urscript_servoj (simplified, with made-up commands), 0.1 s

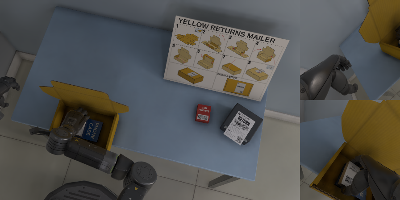R joints 53 13 -75 106 17 -96 76, 433 32 813, -1 1 -100, 100 1 -1, 75, tips 15 4 124, 21 93 126, 4 94 125, -13 94 122, -27 90 109. L joints 38 63 -37 121 47 -68 36, 469 284 896, 7 1 -100, -98 19 -7, 57, tips 15 -11 124, 21 -83 125, 4 -83 125, -12 -83 121, -27 -85 109. Torso joints 274. Base. Camera 189 -330 2082, 31 7 -95, 24 -97 1
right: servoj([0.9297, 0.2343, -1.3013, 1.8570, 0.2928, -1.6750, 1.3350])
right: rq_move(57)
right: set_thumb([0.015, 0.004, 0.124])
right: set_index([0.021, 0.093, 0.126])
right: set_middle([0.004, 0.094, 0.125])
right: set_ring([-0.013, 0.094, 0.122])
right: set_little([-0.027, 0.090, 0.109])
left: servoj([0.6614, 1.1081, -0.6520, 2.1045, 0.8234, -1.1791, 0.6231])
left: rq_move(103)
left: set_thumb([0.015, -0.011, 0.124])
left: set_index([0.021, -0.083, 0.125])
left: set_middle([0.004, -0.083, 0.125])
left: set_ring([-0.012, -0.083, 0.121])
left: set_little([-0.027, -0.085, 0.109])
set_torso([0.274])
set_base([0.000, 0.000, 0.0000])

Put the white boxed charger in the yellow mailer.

right: servoj([0.9279, 0.2357, -1.3023, 1.8564, 0.2909, -1.6725, 1.3350])
right: rq_move(96)
right: set_thumb([0.015, 0.014, 0.124])
right: set_index([0.021, 0.088, 0.126])
right: set_middle([0.004, 0.091, 0.125])
right: set_ring([-0.013, 0.092, 0.122])
left: rq_move(102)
left: set_index([0.021, -0.084, 0.125])
left: set_middle([0.004, -0.082, 0.125])
left: set_little([-0.027, -0.084, 0.109])
set_base([0.000, 0.000, 0.0001])
